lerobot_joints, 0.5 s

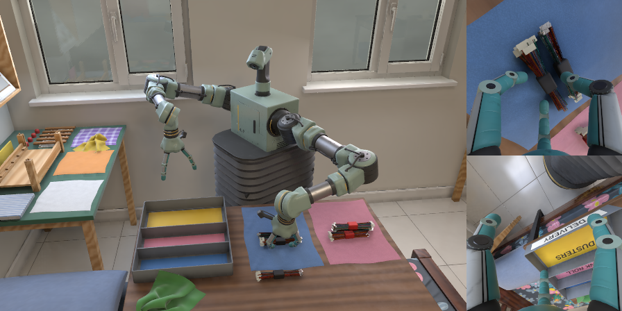R joints 108 20 -101 104 -104 98 142, 450 -41 164, 0 0 -100, 0 100 0, 142, tips 0 -82 147, 71 41 147, -71 41 147. L joints 64 92 -80 111 -102 95 -133, 279 444 28, -18 -33 -93, -46 -81 37, 61, tips 0 39 147, 34 -20 147, -33 -19 146. Torso joints 243. Base. Camera 1046 1284 973, -49 -73 -47, -82 57 -2
{"right_j1.pos": 108.3, "right_j2.pos": 19.7, "right_j3.pos": -100.8, "right_j4.pos": 104.0, "right_j5.pos": -104.3, "right_j6.pos": 98.1, "right_j7.pos": 141.6, "right_grip.pos": 100, "right_thumb_x.pos": 0.0, "right_thumb_y.pos": -81.8, "right_thumb_z.pos": 146.7, "right_index_x.pos": 70.7, "right_index_y.pos": 40.8, "right_index_z.pos": 146.7, "right_middle_x.pos": -70.7, "right_middle_y.pos": 40.8, "right_middle_z.pos": 146.7, "left_j1.pos": 64.0, "left_j2.pos": 92.1, "left_j3.pos": -80.1, "left_j4.pos": 111.4, "left_j5.pos": -101.7, "left_j6.pos": 94.6, "left_j7.pos": -133.0, "left_grip.pos": 43, "left_thumb_x.pos": 0.0, "left_thumb_y.pos": 38.7, "left_thumb_z.pos": 146.6, "left_index_x.pos": 33.6, "left_index_y.pos": -19.6, "left_index_z.pos": 146.7, "left_middle_x.pos": -33.0, "left_middle_y.pos": -19.3, "left_middle_z.pos": 146.4, "t1.pos": 242.9, "forward.pos": 0.0, "left.pos": 0.0, "turn_left.pos": 0.0}

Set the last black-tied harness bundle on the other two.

{"right_j1.pos": 108.3, "right_j2.pos": 19.7, "right_j3.pos": -100.8, "right_j4.pos": 104.0, "right_j5.pos": -104.3, "right_j6.pos": 98.1, "right_j7.pos": 141.6, "right_grip.pos": 100, "right_thumb_x.pos": 0.0, "right_thumb_y.pos": -81.8, "right_thumb_z.pos": 146.7, "right_index_x.pos": 70.7, "right_index_y.pos": 40.8, "right_index_z.pos": 146.8, "right_middle_x.pos": -70.7, "right_middle_y.pos": 40.8, "right_middle_z.pos": 146.8, "left_j1.pos": 66.6, "left_j2.pos": 94.5, "left_j3.pos": -75.8, "left_j4.pos": 116.0, "left_j5.pos": -106.9, "left_j6.pos": 99.2, "left_j7.pos": -130.1, "left_grip.pos": 44, "left_thumb_x.pos": 0.0, "left_thumb_y.pos": 38.9, "left_thumb_z.pos": 146.6, "left_index_x.pos": 34.0, "left_index_y.pos": -19.8, "left_index_z.pos": 146.6, "left_middle_x.pos": -33.3, "left_middle_y.pos": -19.6, "left_middle_z.pos": 146.4, "t1.pos": 242.9, "forward.pos": 0.0, "left.pos": 0.0, "turn_left.pos": 0.0}
